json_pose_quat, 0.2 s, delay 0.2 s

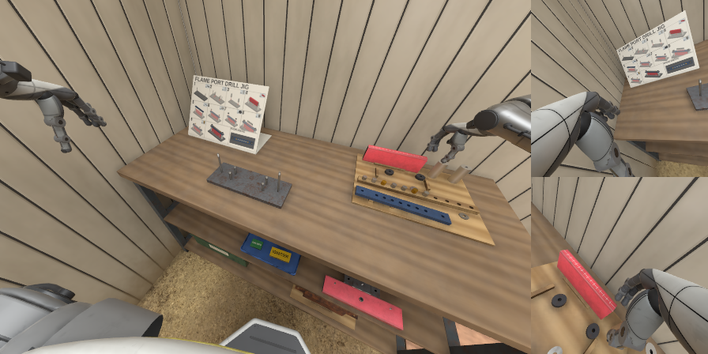R 790 -467 131, -1 0 -100, 100 10 -1, 51, tips 13 17 134, 26 84 135, 7 84 135, -11 43 71. L 415 561 284, 0 0 -100, -94 -35 0, 104, tips 9 10 133, 25 -112 135, 6 -113 135, -11 -113 131. Base. Camera 134 20 516, 70 17 -69, 24 -97 0
{"right": {"position": [0.790, -0.467, 0.131], "rotation": [0.005, -0.672, -0.741, 0.001], "gripper": 0.051, "thumb": [0.013, 0.017, 0.134], "index": [0.026, 0.084, 0.135], "middle": [0.007, 0.084, 0.135], "ring": [-0.011, 0.043, 0.071]}, "left": {"position": [0.415, 0.561, 0.284], "rotation": [0.001, -0.821, 0.571, -0.001], "gripper": 0.104, "thumb": [0.009, 0.010, 0.133], "index": [0.025, -0.112, 0.135], "middle": [0.006, -0.113, 0.135], "ring": [-0.011, -0.113, 0.131]}, "base": [0.000, 0.000, 0.000]}

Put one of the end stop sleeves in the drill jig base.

{"right": {"position": [0.811, -0.522, 0.109], "rotation": [-0.001, -0.676, -0.737, 0.002], "thumb": [0.013, 0.018, 0.133]}}
